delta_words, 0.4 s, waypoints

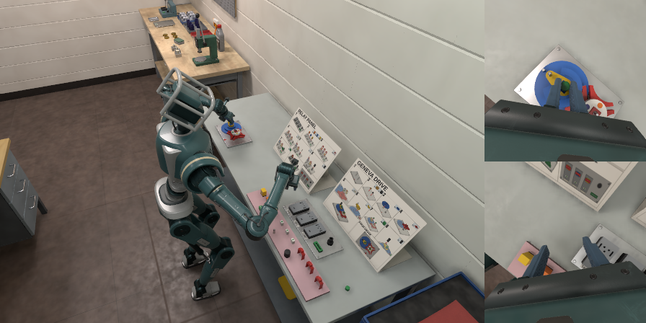R 218 1166 1130, 15 91 40, 94 0 -34, 66. L -83 1186 1738, 34 83 44, 78 2 -62, 17. Base. Camera 1270, -1 66 75, 100 1 0

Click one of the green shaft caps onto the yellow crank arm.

R right 0 ccw 1 L down 10 close 17 B500500500
